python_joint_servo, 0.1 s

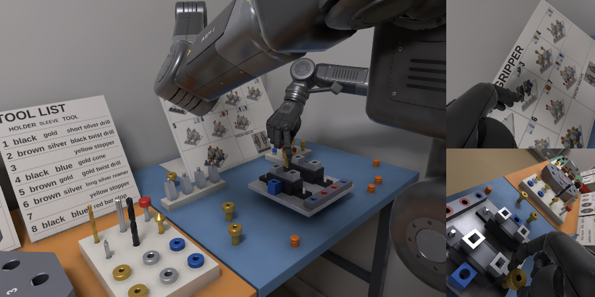R joints 48 19 -49 70 81 -87 -77, 461 -64 95, 0 1 -100, -38 93 1, 2, tips 1 35 124, 29 59 125, 6 45 70, -10 42 62, -22 40 56. L joints 63 8 -35 60 36 -76 2, 660 83 252, 0 0 -100, -91 42 0, 96, tips 15 12 123, 21 -106 124, 4 -106 125, -13 -107 122, -28 -104 102. Torso joints 396. Base. Camera -187 456 425, 84 -42 -36, -46 -88 -4
right.servo_j([0.838, 0.330, -0.848, 1.223, 1.418, -1.515, -1.351])
right.gripper.move(0.002)
right.move_thumb(0.001, 0.035, 0.124)
right.move_index(0.029, 0.059, 0.125)
right.move_middle(0.006, 0.045, 0.070)
right.move_ring(-0.010, 0.042, 0.062)
right.move_little(-0.022, 0.040, 0.056)
left.servo_j([1.107, 0.143, -0.603, 1.053, 0.630, -1.323, 0.028])
left.gripper.move(0.096)
left.move_thumb(0.015, 0.012, 0.123)
left.move_index(0.021, -0.106, 0.124)
left.move_middle(0.004, -0.106, 0.125)
left.move_ring(-0.013, -0.107, 0.122)
left.move_little(-0.028, -0.104, 0.102)
torso.move(0.396)
base.move(0.000, 0.000, 0.000)

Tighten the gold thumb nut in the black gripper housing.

right.servo_j([0.837, 0.331, -0.848, 1.226, 1.419, -1.517, -1.350])
right.gripper.move(0.000)
right.move_thumb(0.016, 0.045, 0.122)
right.move_index(0.022, 0.046, 0.120)
right.move_little(-0.021, 0.040, 0.056)
left.servo_j([1.106, 0.143, -0.603, 1.054, 0.630, -1.324, 0.029])
